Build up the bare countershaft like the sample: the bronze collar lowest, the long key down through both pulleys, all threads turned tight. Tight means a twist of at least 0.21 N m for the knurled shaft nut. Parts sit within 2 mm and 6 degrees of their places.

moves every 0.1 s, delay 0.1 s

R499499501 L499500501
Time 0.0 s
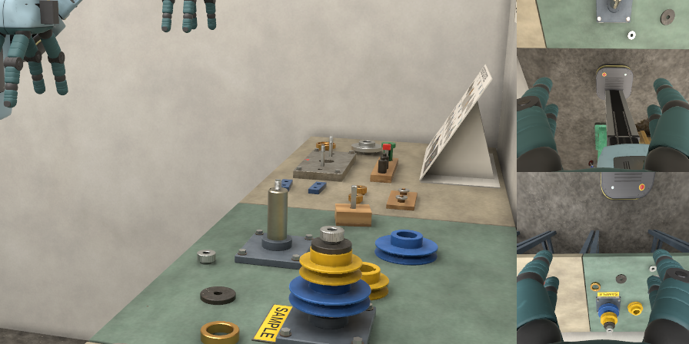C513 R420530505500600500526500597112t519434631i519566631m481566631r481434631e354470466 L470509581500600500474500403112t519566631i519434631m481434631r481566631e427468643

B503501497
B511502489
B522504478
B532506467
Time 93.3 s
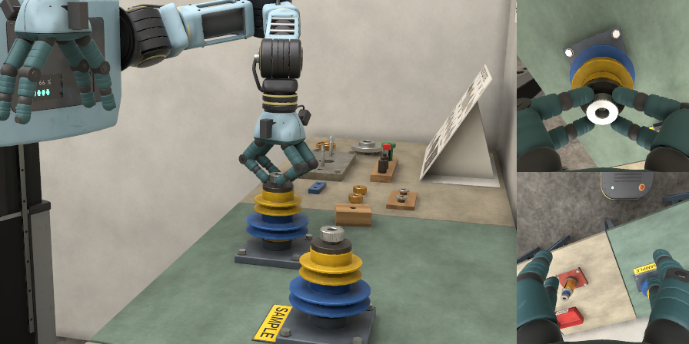C513 R440530474500600500557500582112t519434631i519566631m481566631r481434631e364470459 L510577560500600499588500452017t519516608i519484608m481484608r481516609e505505635

L499500500500422500500m500500501
L499499500500422500500i500499501
L499499501500423500500r500501500e500497498
L499499501500423500500
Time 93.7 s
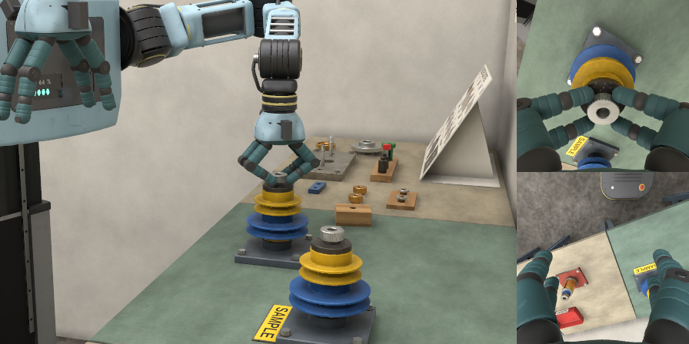C513 R440530474500600500557500582112t519434631i519566631m481566631r481434631e364470459 L510577560500600500592500538017t519517609i519484609m481484609r481516609e505505634

L499499501500427500500t500501500m500499500
L499500500500447500500
L499500500500471500500
hold
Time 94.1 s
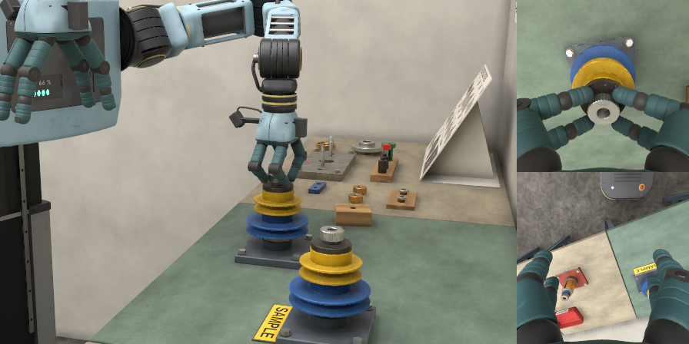C513 R440530474500600500557500582112t519434631i519566631m481566631r481434631e364470459 L510577560500600501535499594018t519517609i519483609m481483609r481517609e505504634

hold
hold
hold
L499499501500503500500t500495500i500505500m500505500r500495500
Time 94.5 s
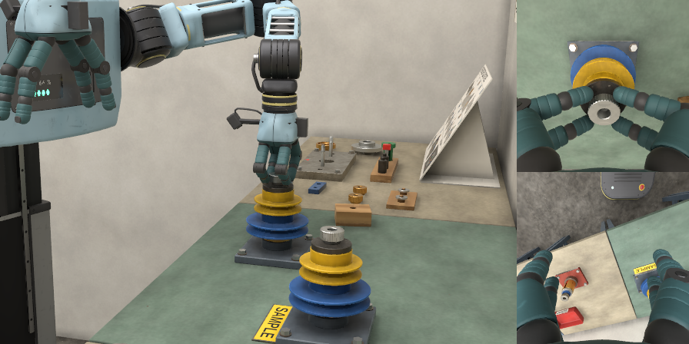C513 R440530474500600500557500582112t519434631i519566631m481566631r481434631e364470459 L510577560500600501526499597019t519517609i519483609m481483609r481517609e506504634

L499499501500507500500
L499499501500516500500t500495500i500505500m500505500
L499500500500526500500t500501500i500505500m500505500r500501500e500497500
L499500500500544500500t500499500i500501500m500501500r500499500
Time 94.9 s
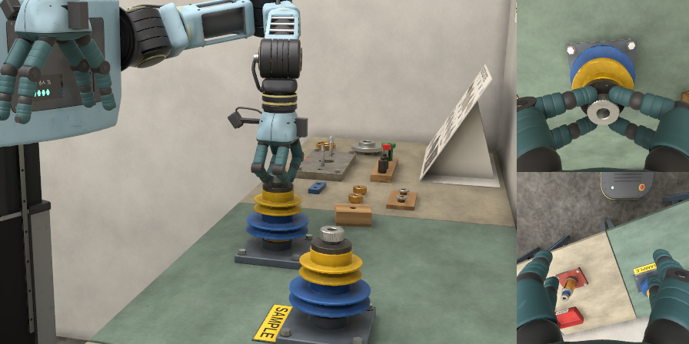C513 R440530474500600500557500582112t519434631i519566631m481566631r481434631e364470459 L510577560500600501537499593010t519513609i519487609m481487609r481514609e505504634

L499500500500559500500t500497498i500504497m500504497r500495497
L499500501500570500500t500493495i500508493m500507494r500490493
L500500501500575500500t500492494i500511491m500510492r500488491e500500500
L499499500500577500500i500510493r500490493
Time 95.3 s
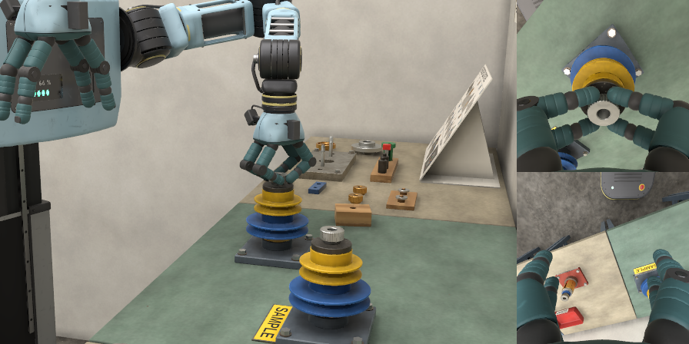C513 R440530474500600500557500582112t519434631i519566631m481566631r481434631e364470459 L510578560500600500586500550006t519511608i519490608m481490608r481511608e505505634

L499498500500577500500t500495497i500509494m500508494
L499498500500577500500r500492495
L499498500500577500500e500499500
L499498500500577499500
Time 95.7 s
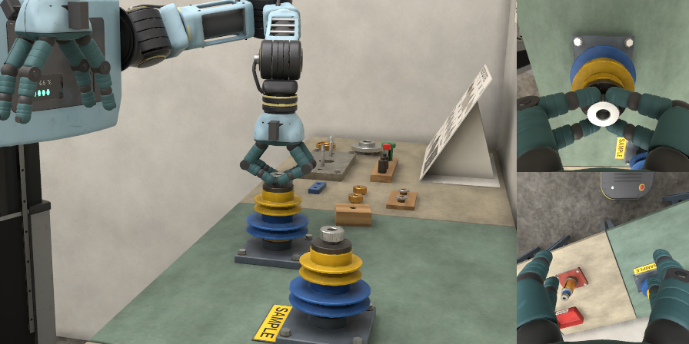C513 R440530474500600500557500582112t519434631i519566631m481566631r481434631e364470459 L510578560500600500593500465004t519510607i519490608m481491607r481510607e505505635

L499498500500577499500
L499498500500577500500
L499498500500576500500e500498499
L499498499500568500500
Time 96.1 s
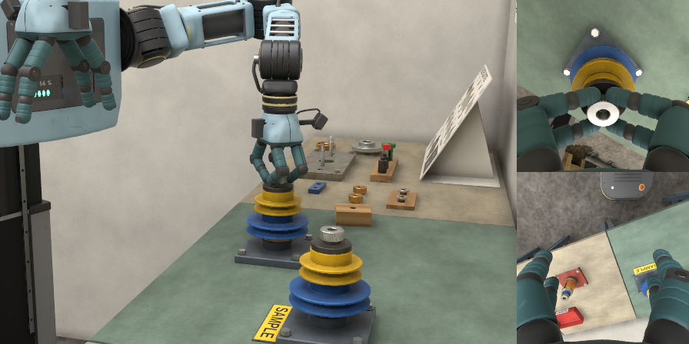C513 R440530474500600500557500582112t519434631i519566631m481566631r481434631e364470459 L510578560500600500531500405004t519510608i519490608m481490607r481510607e505506635

L499498499500558500500
L499498499500551500500
L499498499500547500500
L499498500500546500500
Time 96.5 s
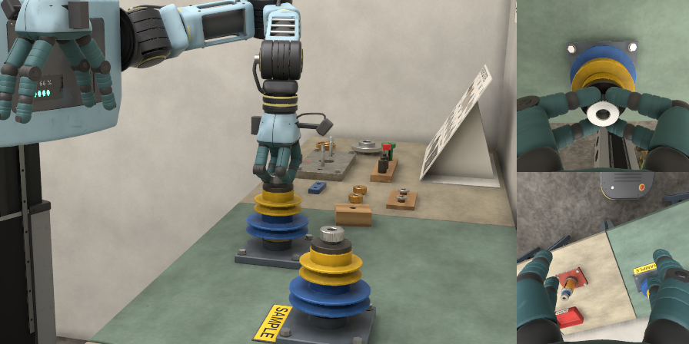C513 R440530474500600500557500582112t519434631i519566631m481566631r481434631e364470459 L510578560500600500464500407004t519510607i519490608m481490607r481510607e505505635

L499498500500546500500
L499498500500547500500e500497500
L499498500500545500500t500494496i500510493m500509493r500490493
L499498499500537500500
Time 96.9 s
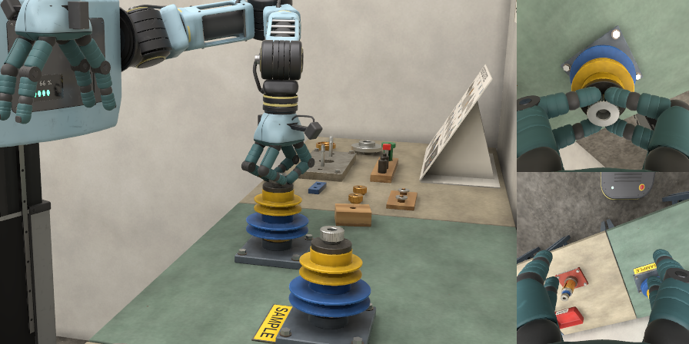C513 R440530474500600500557500582112t519434631i519566631m481566631r481434631e364470459 L510578560499600500422500437003t519509607i519490608m481492607r481510607e505506635

L499499500500493500500
hold
hold
hold
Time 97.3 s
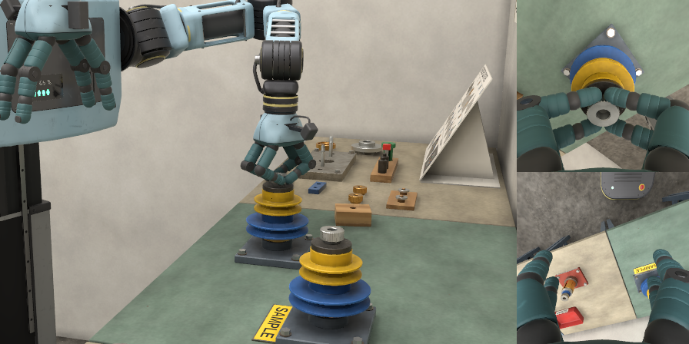C513 R440530474500600500557500582112t519434631i519566631m481566631r481434631e364470459 L510578560499600500420499440002t519509607i519491607m481492607r481509607e505506635

hold
L499499500500510500500
L499499500500522500500t500494496i500510493m500510493r500490493
L499499500500534500500
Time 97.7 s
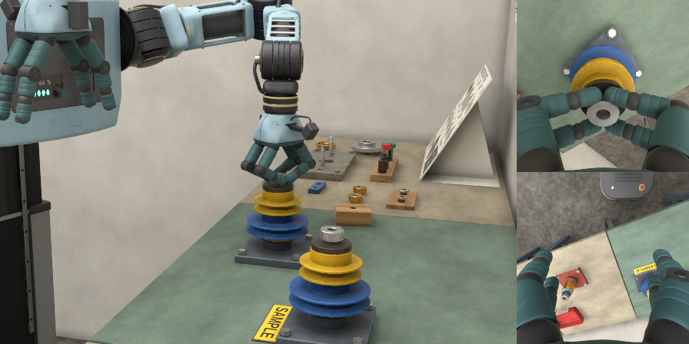C513 R440530474500600500557500582112t519434631i519566631m481566631r481434631e364470459 L510578560499600500418499442002t519509607i519491607m481492607r481509607e505506635

L499499500500540500500
L499499500500542500500
L499499500500541500500e500497499
L499499500500536500500
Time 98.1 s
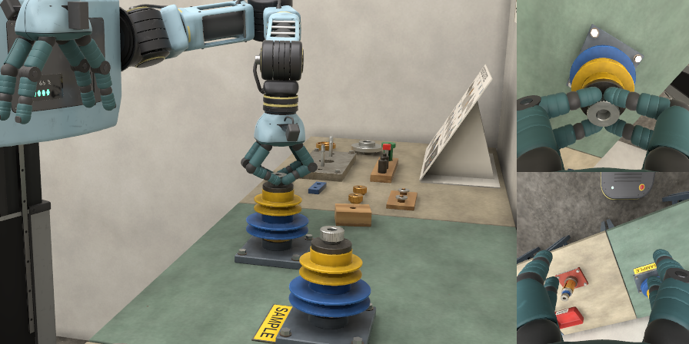C513 R440530474500600500557500582112t519434631i519566631m481566631r481434631e364470459 L510578560499600500401499483002t519509607i519491607m481493607r481509607e506507635

L498499500500529500500
L498499500500519500500
hold
hold
